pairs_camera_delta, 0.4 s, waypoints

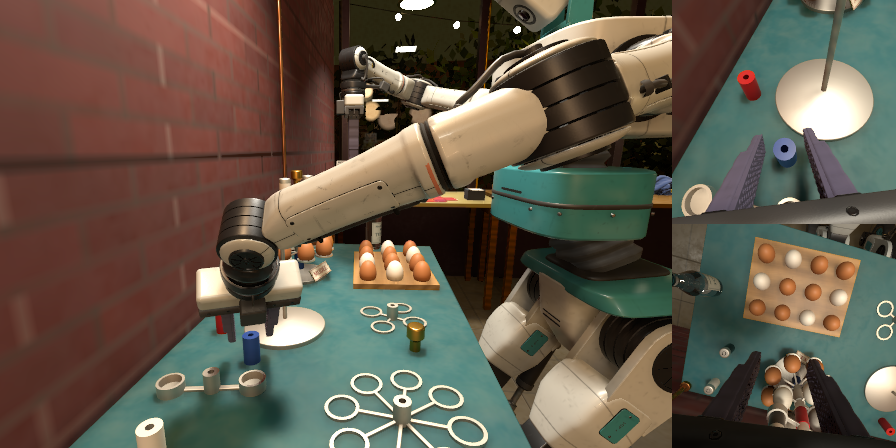R 47 -173 963, 1 98 21, 0 21 -98, 56. L -139 172 568, -18 62 76, 95 -7 29, 47. Base. Camera 339, -1 -98 -21

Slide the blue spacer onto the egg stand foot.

R: position x=+0 y=+1 z=+0 rotation rx=-0.3 ry=+0.0 rz=+0.1 grip=+1 | L: position x=+0 y=+27 z=+6 rotation rx=-0.1 ry=+0.4 rz=+0.0 | base forward=+1 left=+1 turn_left=+0.0
